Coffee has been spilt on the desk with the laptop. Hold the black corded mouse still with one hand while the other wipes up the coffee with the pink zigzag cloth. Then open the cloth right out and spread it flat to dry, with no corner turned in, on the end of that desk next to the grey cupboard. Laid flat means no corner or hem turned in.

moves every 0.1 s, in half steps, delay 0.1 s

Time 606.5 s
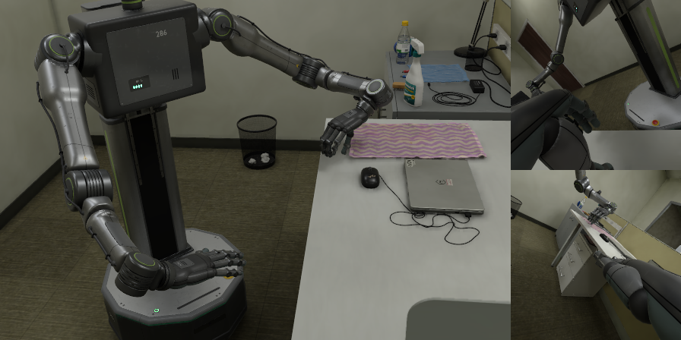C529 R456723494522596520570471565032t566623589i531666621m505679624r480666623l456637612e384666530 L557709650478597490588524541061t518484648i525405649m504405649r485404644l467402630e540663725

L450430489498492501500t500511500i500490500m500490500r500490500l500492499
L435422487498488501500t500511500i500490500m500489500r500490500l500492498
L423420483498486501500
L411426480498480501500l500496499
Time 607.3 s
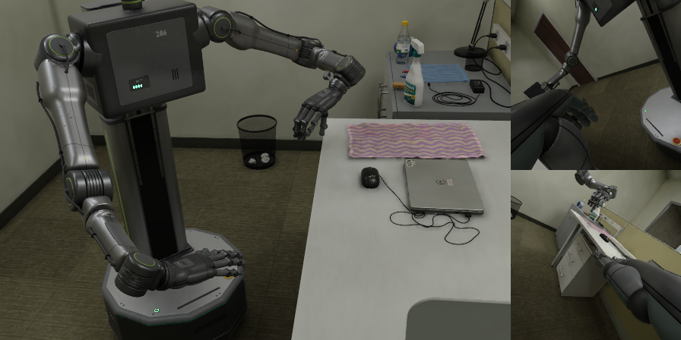C529 R456723494522596520570471565032t566623589i531666621m505679624r480666623l456637612e384666530 L533688644481597487580524556090t518498648i525391649m504390649r485390644l467389628e541649740

L442468488498486501500
L466482493
L483490496499496503500
hold
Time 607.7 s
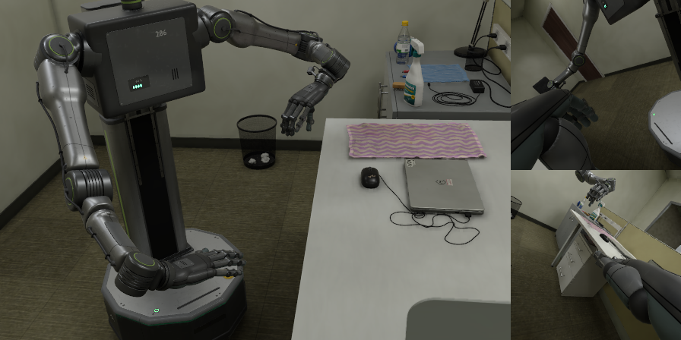C529 R456723494522596520570471565032t566623589i531666621m505679624r480666623l456637612e384666530 L524683642482597485575524562090t518499648i525391649m504390649r485390644l467389628e541644745

hold
hold
hold
hold
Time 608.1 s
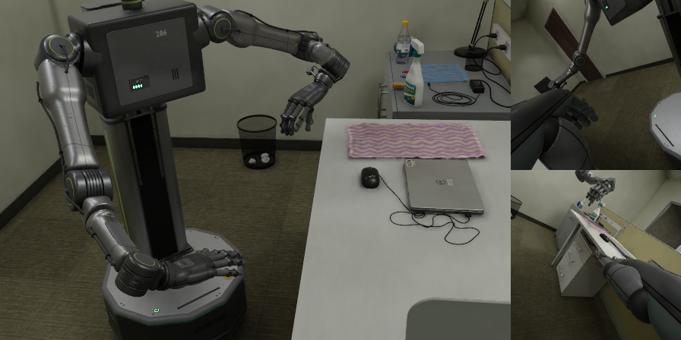C529 R456723494522596520570471565032t566623589i531666621m505679624r480666623l456637612e384666530 L524683642481597485574525562090t518499648i525391649m504390649r485390644l467389628e541643745

hold
hold
hold
hold
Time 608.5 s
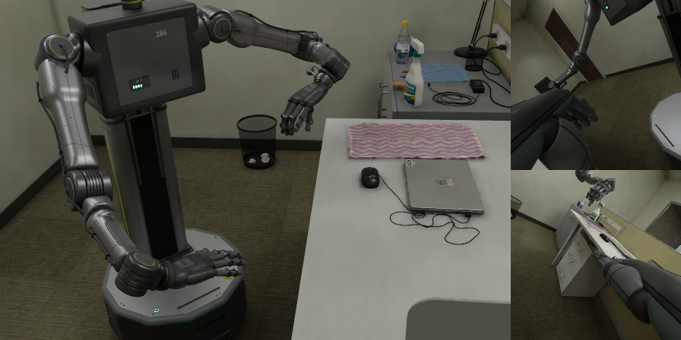C529 R456723494522596520570471565032t566623589i531666621m505679624r480666623l456637612e384666530 L524683642481597485574525562090t518499648i525391649m504390649r485390644l467389628e541644745

done
